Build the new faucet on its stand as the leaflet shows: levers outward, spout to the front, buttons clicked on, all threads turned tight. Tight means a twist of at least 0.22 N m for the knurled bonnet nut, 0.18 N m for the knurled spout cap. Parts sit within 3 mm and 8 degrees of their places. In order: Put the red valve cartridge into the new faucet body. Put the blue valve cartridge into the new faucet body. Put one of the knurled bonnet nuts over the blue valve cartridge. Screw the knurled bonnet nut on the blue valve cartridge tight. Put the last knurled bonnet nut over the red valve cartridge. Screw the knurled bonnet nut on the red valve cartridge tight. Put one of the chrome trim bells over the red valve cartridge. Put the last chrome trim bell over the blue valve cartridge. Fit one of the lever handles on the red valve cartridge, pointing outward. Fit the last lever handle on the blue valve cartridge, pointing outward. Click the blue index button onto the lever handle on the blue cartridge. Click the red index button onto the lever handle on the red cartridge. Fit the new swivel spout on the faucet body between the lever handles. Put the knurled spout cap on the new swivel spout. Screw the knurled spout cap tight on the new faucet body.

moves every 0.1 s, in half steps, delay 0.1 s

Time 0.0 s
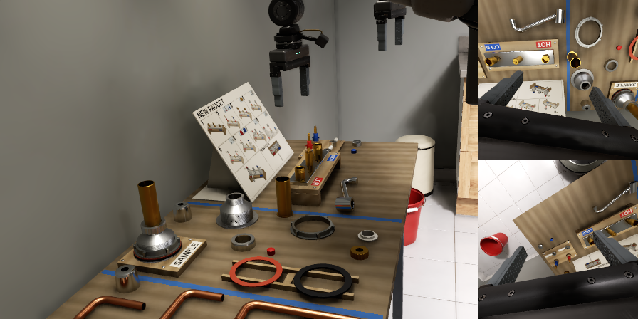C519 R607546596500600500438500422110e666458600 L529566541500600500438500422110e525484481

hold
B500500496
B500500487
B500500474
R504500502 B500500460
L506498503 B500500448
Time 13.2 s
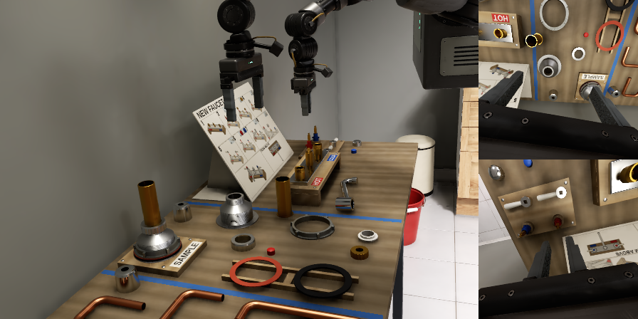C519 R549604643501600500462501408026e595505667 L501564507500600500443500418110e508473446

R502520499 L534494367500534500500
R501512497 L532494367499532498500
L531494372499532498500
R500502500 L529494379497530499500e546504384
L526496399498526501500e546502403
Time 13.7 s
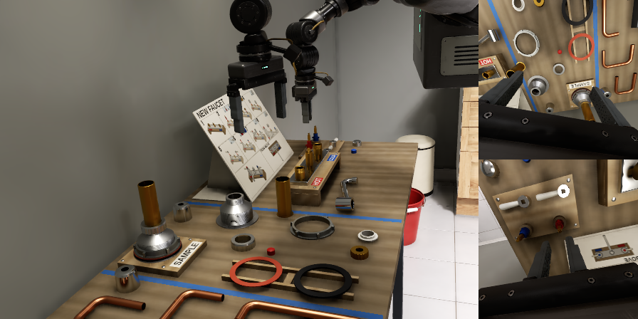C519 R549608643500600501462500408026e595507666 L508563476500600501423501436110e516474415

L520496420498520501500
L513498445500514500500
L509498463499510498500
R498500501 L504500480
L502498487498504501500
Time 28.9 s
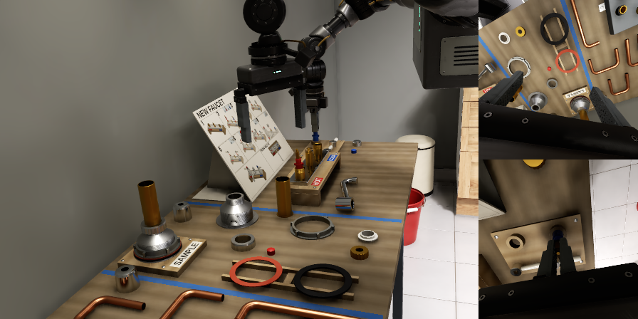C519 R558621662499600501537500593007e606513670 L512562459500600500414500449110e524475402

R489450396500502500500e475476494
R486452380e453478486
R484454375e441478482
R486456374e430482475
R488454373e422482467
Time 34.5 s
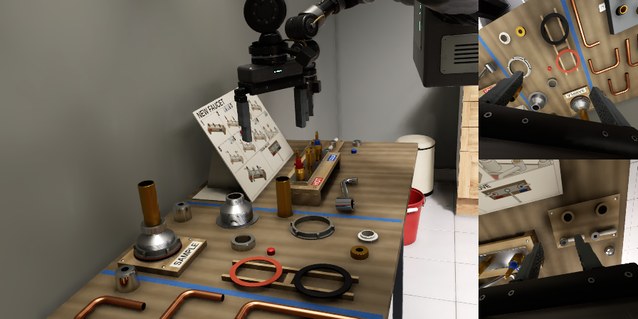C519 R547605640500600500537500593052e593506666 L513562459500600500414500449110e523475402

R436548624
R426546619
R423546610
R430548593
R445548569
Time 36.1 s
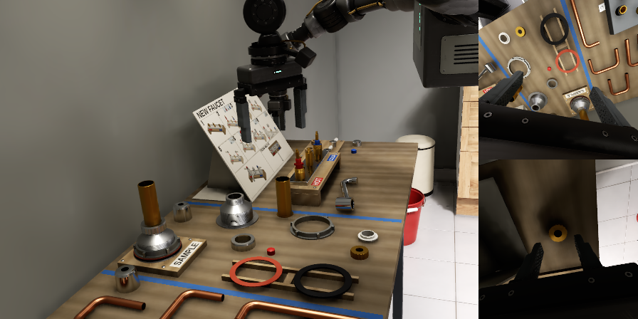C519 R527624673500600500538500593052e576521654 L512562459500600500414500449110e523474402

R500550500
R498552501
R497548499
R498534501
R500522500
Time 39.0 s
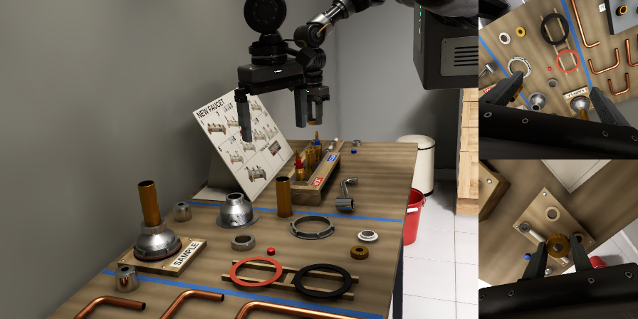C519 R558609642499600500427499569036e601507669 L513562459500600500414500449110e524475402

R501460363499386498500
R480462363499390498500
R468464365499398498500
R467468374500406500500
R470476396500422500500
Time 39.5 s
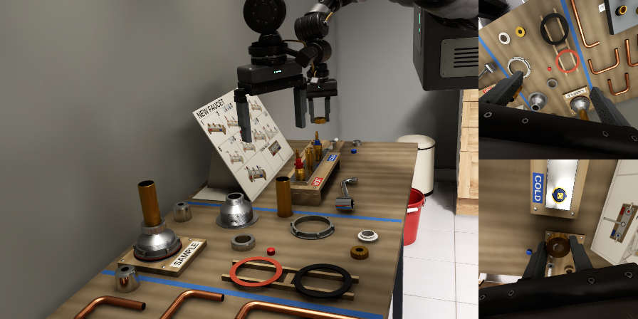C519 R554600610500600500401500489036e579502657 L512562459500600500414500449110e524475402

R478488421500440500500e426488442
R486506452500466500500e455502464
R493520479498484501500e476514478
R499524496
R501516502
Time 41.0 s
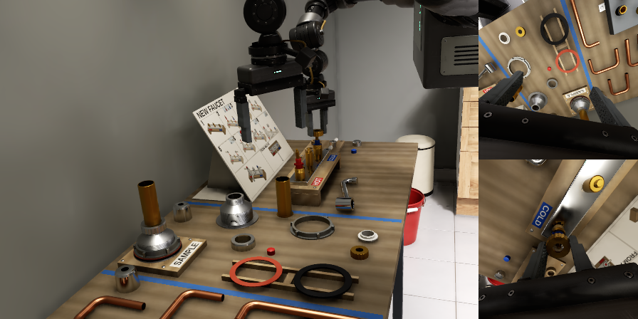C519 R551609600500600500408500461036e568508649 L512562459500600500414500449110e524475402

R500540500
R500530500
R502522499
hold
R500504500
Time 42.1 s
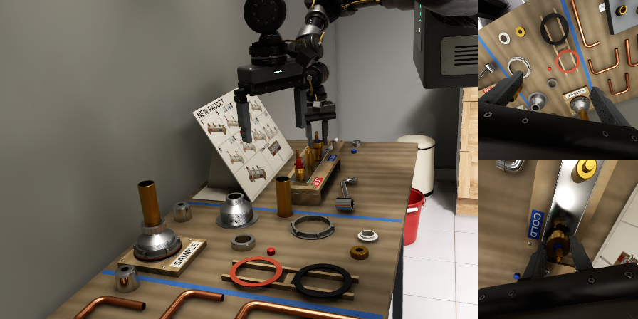C519 R551616600500600500400500508036e568514649 L513562459500600500414500449110e524475402

R500504500500630500500
R500504500498632501500e505510503
R500504500498630501500
R500504500498632501500
R500504500497632499500
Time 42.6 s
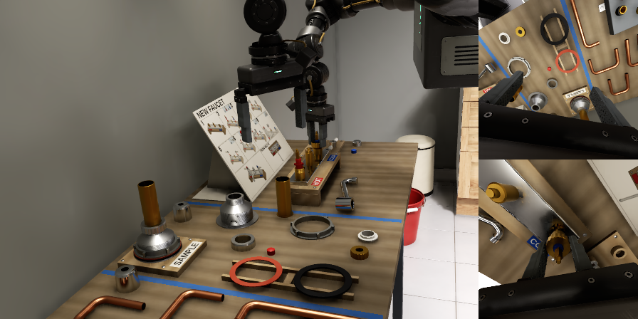C519 R551616600499600500458499591036e569517649 L513562459500600500414500449110e524475402

R500504500497632499500
R500504500498632501500e505510503
R500504500498632501500
R500504500498634501500
R500504500498632501500
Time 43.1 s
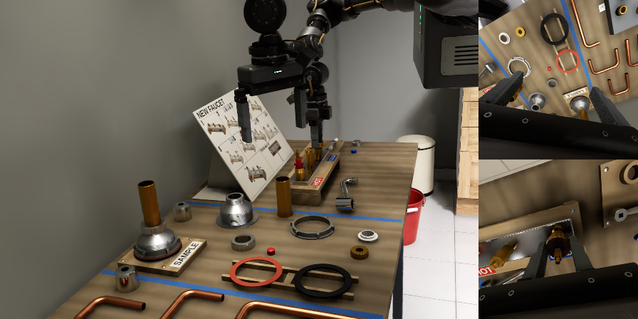C519 R551616600500600501550500587036e570519650 L513562459500600500414500449110e524475402

R500504500498634501500
R500504500498632501500e508512506
R499504498498632501500
R499504498498632501500
R499504498498632501500e508512506
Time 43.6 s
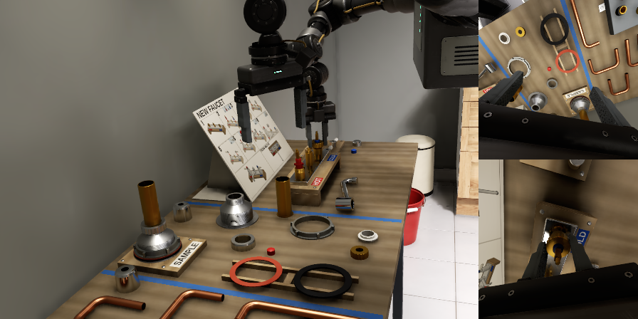C519 R551616600500600501599500487036e571522650 L513562459500600500414500449110e524475402

R500504500499632503500
R500504500499632503500
R500504500498632501500e497490499
R500504500498632501500
R500504500500624500510
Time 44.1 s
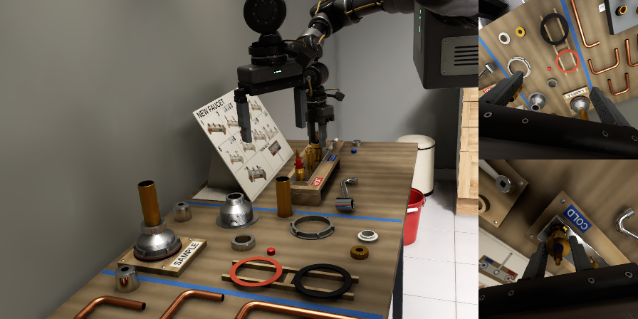C519 R551616600500600500546500411036e572523651 L513562459500600500414500449110e524475402

R500504500500584500509
R500504500500540500500
hold
R499500498500494500500e496492499
R500498500500450500500e496488499
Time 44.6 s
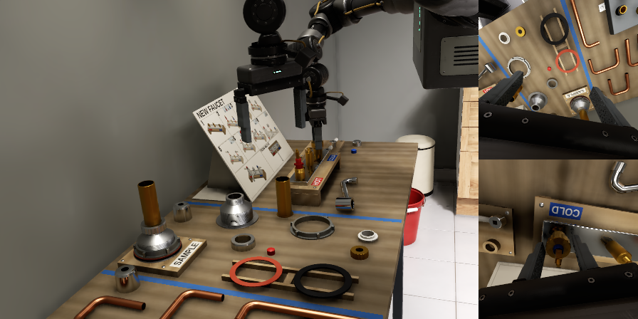C519 R551617600500600500501500400045e571523650 L512562459500600500414500449110e524475402

R500498500500402500500
R500498500500372500500
R502500499500364500500e496488499
R500500500500362500500
R500500500500362500500
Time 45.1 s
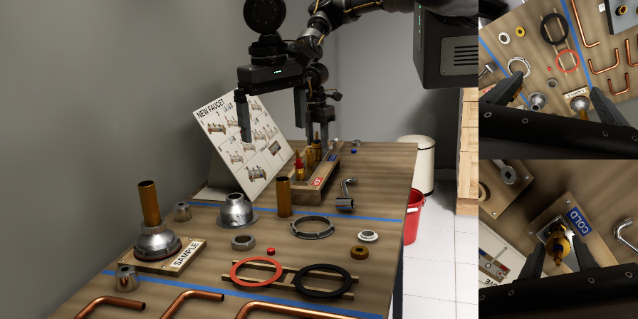C519 R551617600500600500581500442045e570520650 L512562459500600500414500449110e524475402

R499500498500362500500
R500500500501364502500e495488497
R500500500501362502500
R501500502500362500500
R503500501500364500500e494488494
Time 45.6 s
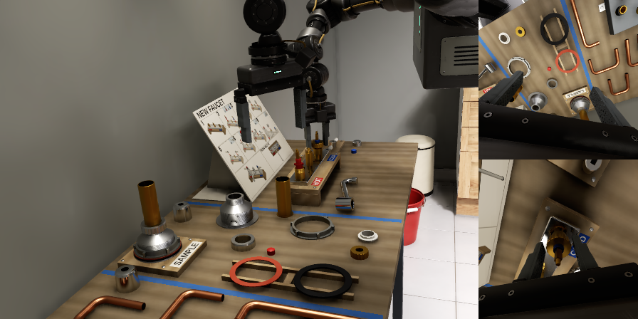C519 R551617599500600500587500549045e569518649 L512562459500600500414500449110e524475402

R500500500500364500500
R500498500501362502500
R500498500501362502500
R500500500500364500500e492484494
R500500500500364500500
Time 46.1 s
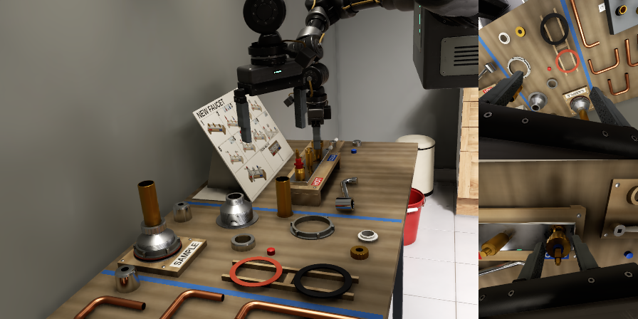C519 R551617600500600500494500600045e568515649 L512562459500600500414500449110e524475402

R500500500500364500500
R500500500501362502500
R500500500501364502500
R502500499502364499500e489486491
R502500499502364499500
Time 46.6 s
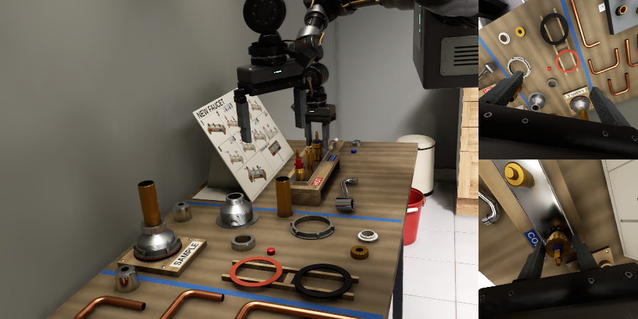C519 R551617600499600500413500549045e567513648 L512562459500600500414500449110e524475402

R500500500500364500500e496494495
R500500500500362500500e506508504
R500500500500370500460
R500500500500412500460
R500500500500460500460
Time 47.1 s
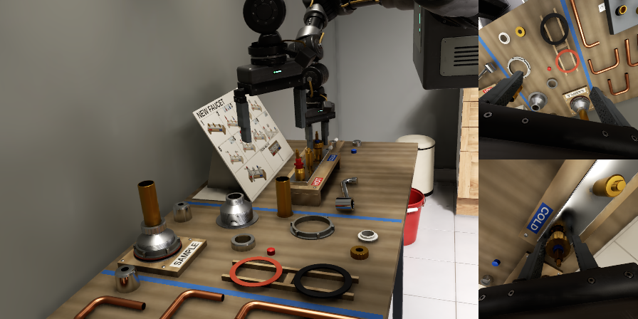C519 R551617600500600500419500442037e566513647 L512562459500600500414500449110e524475402

R500500500500492500490
R500500500500500500490
R500500500500500500490
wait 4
R500500500500550500500
R500500500500600500500
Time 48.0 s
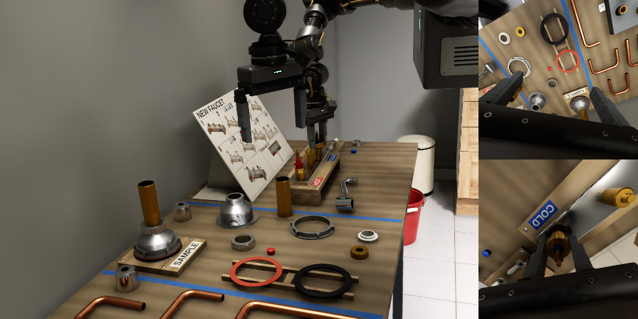C519 R551617600500600500420500440036e566513648 L512562459500600500414500449110e524475402

R500500500500632500500e506512504
R500500500500634500500
R500500500500636500500
R500500500498638501500e505506503
R500500500498638501500
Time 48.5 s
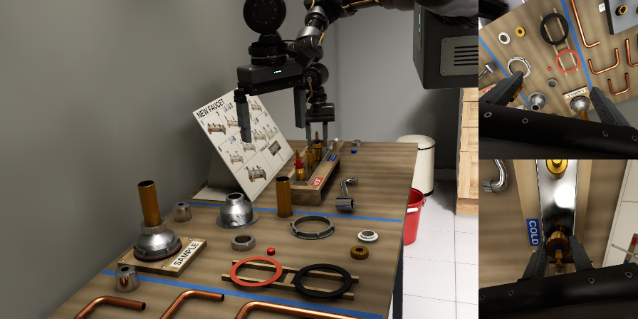C519 R551617600500600500408500539036e568516649 L512562459500600500414500449110e524475402

R500500500498638501500
R500500500500636500500
R500500500500636500500
R500500500498636501500
R500500500498638501500e505506503
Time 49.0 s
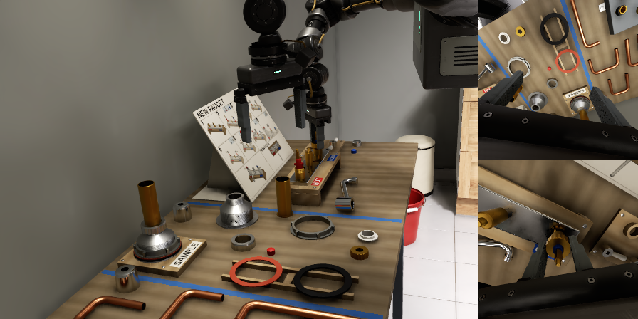C519 R551617600500600500484500599036e569518649 L512562459500600500414500449110e524475402

R502500499498636501500
R502500499498638501500
R502500499498636501500
R501500497498636501500
R499500498498636501500e506508504
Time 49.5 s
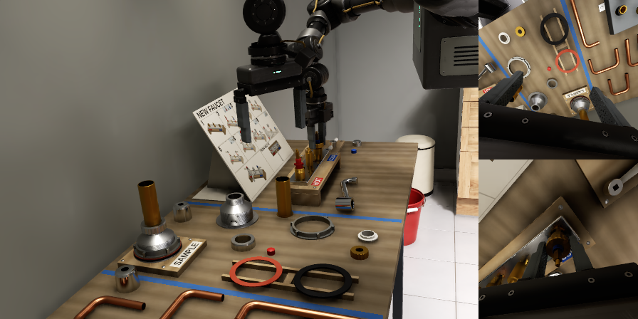C519 R551617600500600501587500548036e570521650 L512562459500600500414500449110e524475402

R499500498498638501500
R499500498498636501500
R499500498498636501500
R499500498498638501500e508508504
R499500498499638503500
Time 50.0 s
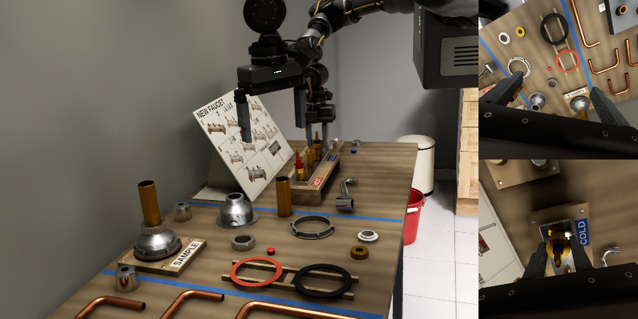C519 R551617600500600500588500452036e571523650 L512562459500600500414500449110e524475402

R499500498499638503500
R499500498500630500510
R499500498500586500509
R500500500500540500500
hold
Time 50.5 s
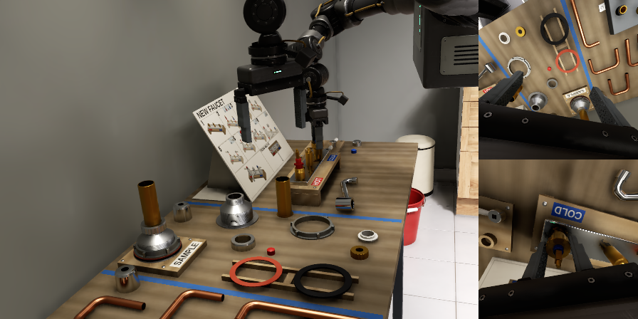C519 R551617599500600500502500400043e573526651 L512562459500600500414500449110e523475402

R500500500500492500500
R500500500500450500500e496490499
R500498500500404500500
R500498500501372502500
R500500500501364502500e496488499
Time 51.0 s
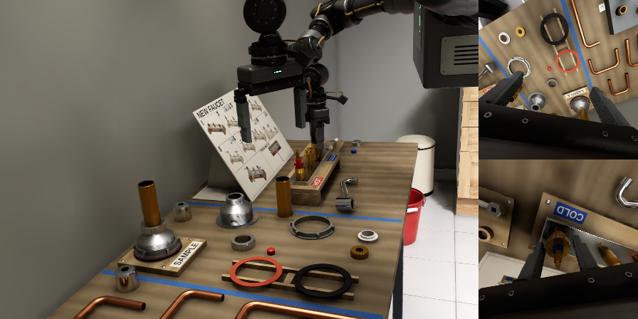C519 R551617600500600500539500408045e572524651 L512562459500600500414500449110e524475402

R500500500500362500500
R500500500502364499500
R500500500500364500500
R500500500500364500500e495490497
R501500502500362500500
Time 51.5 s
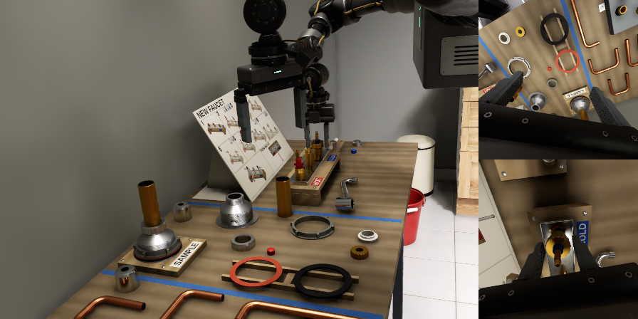C519 R551617599500600500600500495045e571522650 L512562459500600500414500449110e524475402

R500498500501362502500
R502500499500362500500e493484498
R500500500500364500500
R500500500502364499500
R500500500501362502500
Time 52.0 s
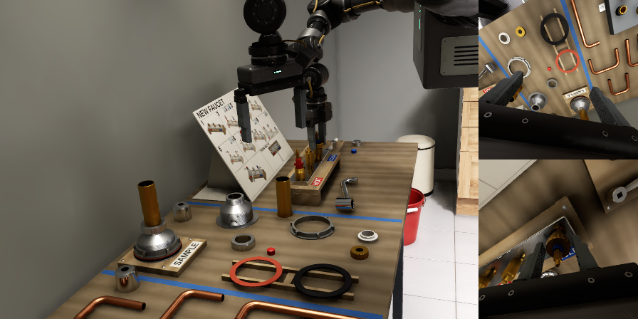C519 R551617600500600500548500588045e569519650 L512562459500600500414500449110e524475402

R500498500501362502500
R501498502500362500500e495486497
R500500500500362500500
R500500500500364500500
R500500500500362500500e494488496
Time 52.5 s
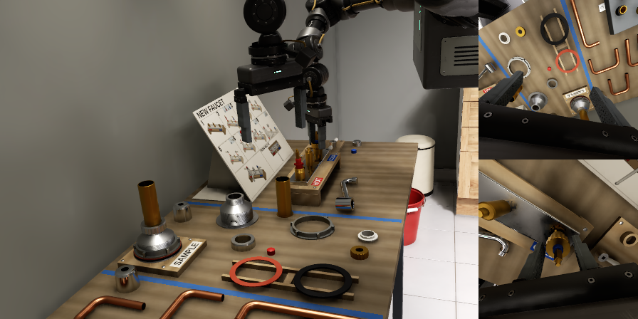C519 R551617600500600500442500581045e568517649 L512562459500600500414500449110e524475402

R500498500500362500500
R500500500500364500500
R502500499500364500500e491486492
R502500499501364502500
R500500500501370502460
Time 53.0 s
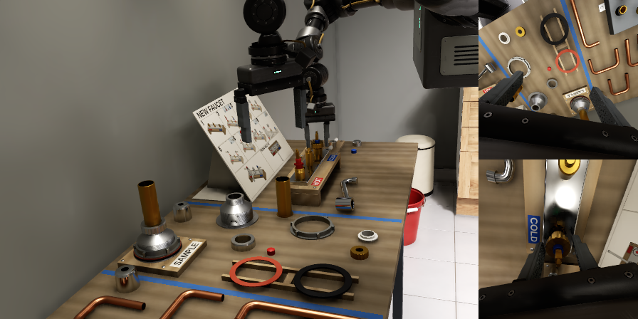C519 R551617600500600500402500483045e567513648 L512562459500600500414500449110e524475402

R500500500500414500460
R500500500500460500460
R500500500500492500460
hold
hold
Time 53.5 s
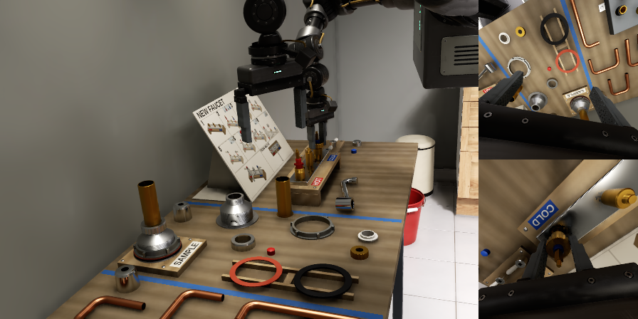C519 R551617600500600500422500438037e566513648 L512562459500600500414500449110e524475402

hold
hold
R500500500500550500500
R500500500500600500500
R500500500500632500500e503508501
R500500500500636500500
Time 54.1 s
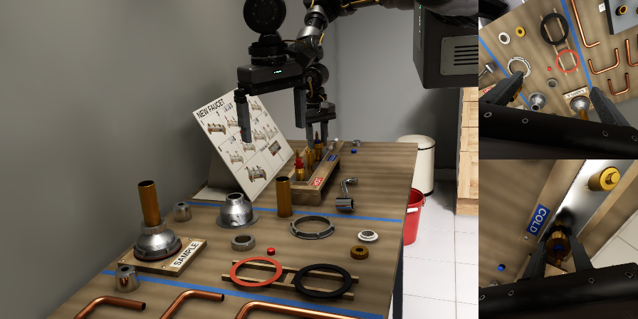C519 R551617600500600500404500473037e567514648 L512562459500600500414500449110e524475402

R500500500500636500500
R500500500498638501500
R500500500498636501500e508512504
R500500500498636501500
R500500500500638500500
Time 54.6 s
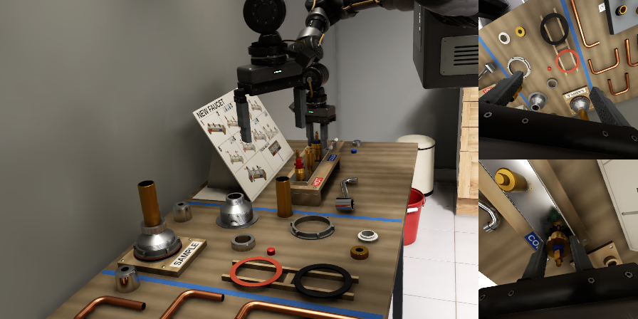C519 R551617600500600500442500581037e568517649 L512562459500600500414500449110e524475402

R500500500500638500500e503508503
R500500500499638498500
R500500500498636501500
R500500500498638501500
R502500499498636501500e507512502
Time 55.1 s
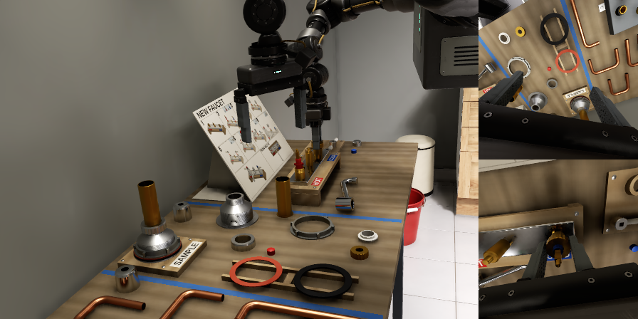C519 R551617600500600500538500592037e569519649 L512562459500600500414500449110e524475402

R502500499498638501500
R501500497500636500500
R501500497498638501500e505508503
R501500497498638501500
R499500498498638501500
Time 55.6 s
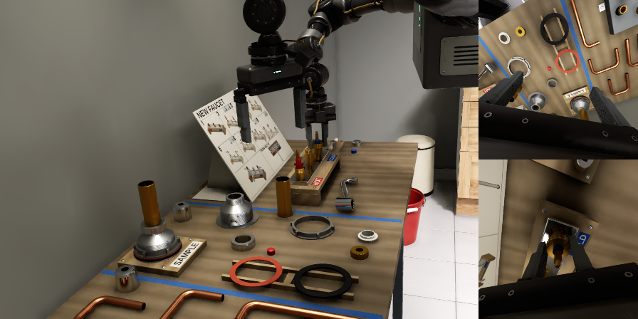C519 R551617600500600501600500495036e571522650 L512562459500600500414500449110e524475402

R499500498498638501500
R499500498498638501500e508512504
R499500498498638501500
R499500498498638501500
R499500498498628501510e505506503
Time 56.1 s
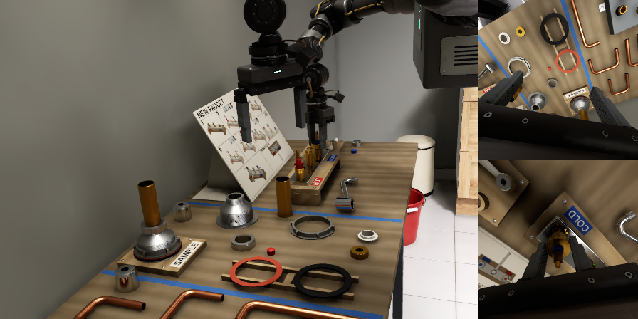C519 R551617600500600500538500408036e572525651 L512562459500600500414500449110e524475402

R499500498498586501509
R499500498498540501500
R500500500
R501500502500492500500
R501500502500450500500
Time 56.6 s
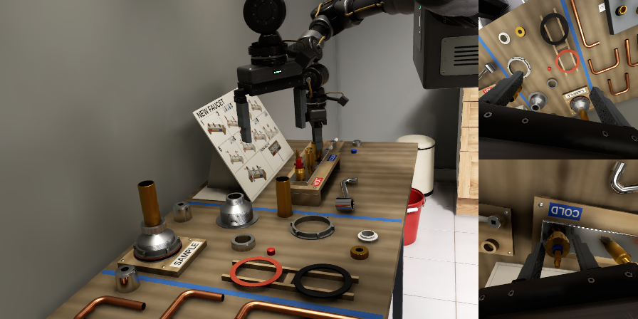C519 R551617599500600500502500400046e573525651 L512562459500600500414500449110e524475402

R500500500500404500500
R500500500500374500500
R500500500501368502500e495488497
R500500500501368502500
R500498500501366502500
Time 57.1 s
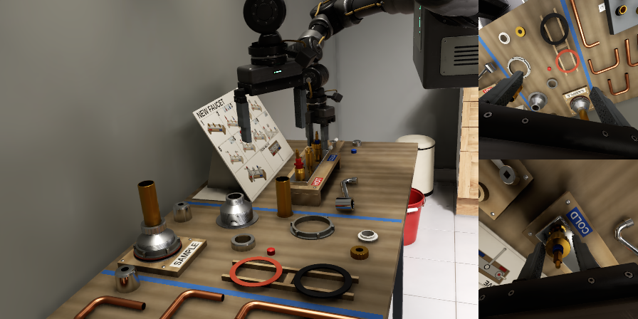C519 R551617600500600500581500441045e572523651 L512562459500600500414500449110e524475402

R500500500500364500500
R500500500502364499500e491486497
R500500500502364499500
R500498500500366500500
R502500499500366500500
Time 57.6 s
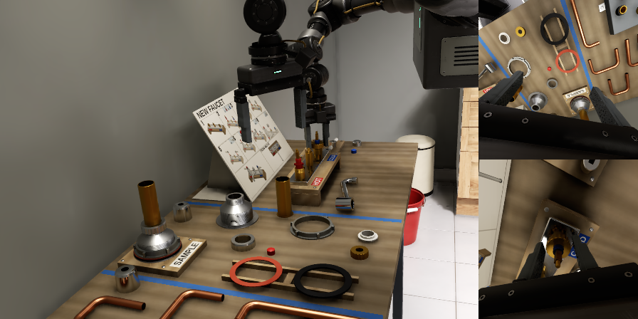C519 R551617600500600500589500546045e570521650 L512562459500600500414500449110e524475402

R500500500500366500500e496488499
R500500500501366502500
R500498500501366502500
R502500499500366500500e492484496
R500500500502366499500
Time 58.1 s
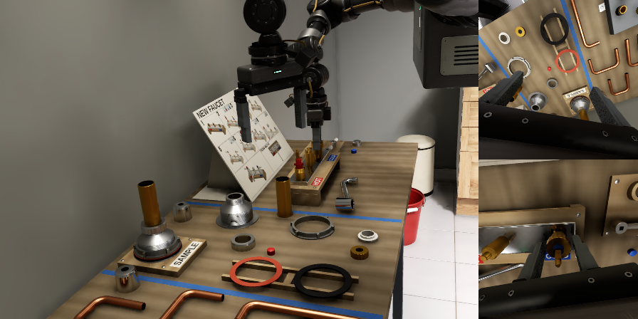C519 R551617599500600500500500600045e569519649 L512562459500600500414500449110e524475402

R500500500500366500500
R500500500500364500500
R500500500500366500500
R500500500500366500500e492486494
R500500500500366500500
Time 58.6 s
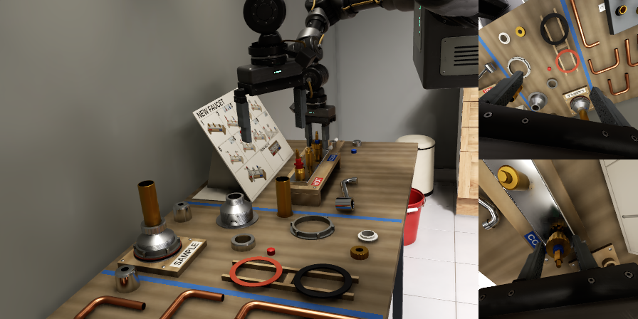C519 R551618600500600500411500545045e568516648 L512562459500600500414500449110e524475402

R500498500500366500500
R502500499500366500500
R500498500501374502460e494486496
R501500502500414500460
R500500500500462500460
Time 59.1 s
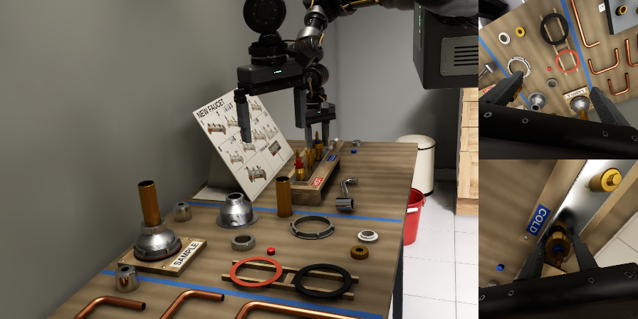C519 R551617600500600500414500449044e566513647 L512562459500600500414500449110e524475402

R500500500500492500460
R500500500500500500490
R500500500500500500490
R500500500500500500490
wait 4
R500500500500546500500
R500500500500590500500
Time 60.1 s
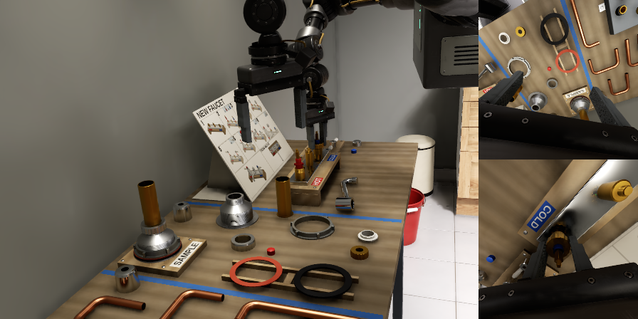C519 R551617600500600500416500446036e566513647 L512562459500600500414500449110e524475402

R500500500500620500500
R500500500500624500500e503506503
R500500500500624500500
R500500500500624500500
R500500500498624501500
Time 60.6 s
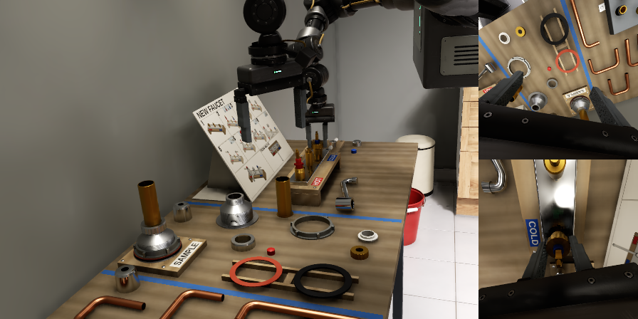C519 R551617600500600500408500539036e568516648 L512562459500600500414500449110e524475402

R500500500498624501500
R500500500498624501500e504508501
R500500500500624500500
R500500500498624501500
R500500500498624501500
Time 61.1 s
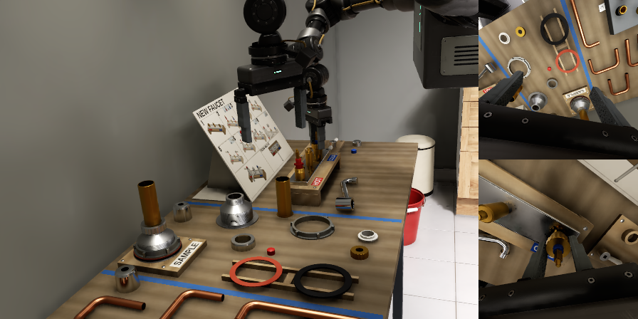C519 R551617600500600500484500599036e569518649 L512562459500600500414500449110e524475402

R500500500498624501500
R500500500498620501500e504508501
R500500500498600501500
R500500500498580501500
R500500500498566501500
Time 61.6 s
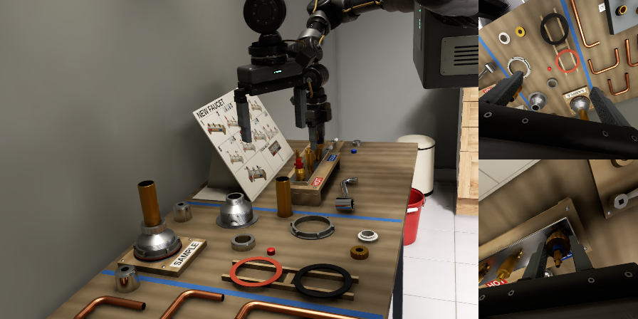C519 R551618600500600500569500572036e570520650 L512562459500600500414500449110e524475402

R500500500498562501500
R500500500498562501500
R500500500500564500500
R500500500500498500500
hold
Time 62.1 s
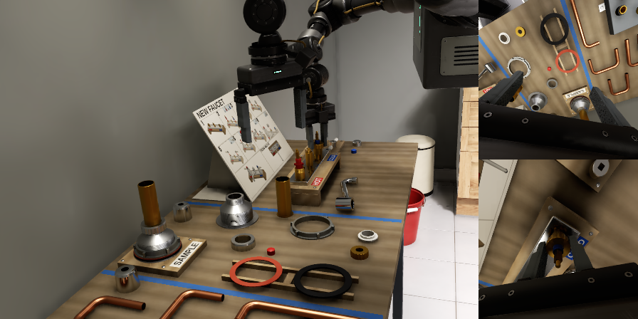C519 R551618600500600500595500531036e571522650 L512562459500600500414500449110e524475402

hold
hold
hold
R500500500500510500500
R500500500500522500500
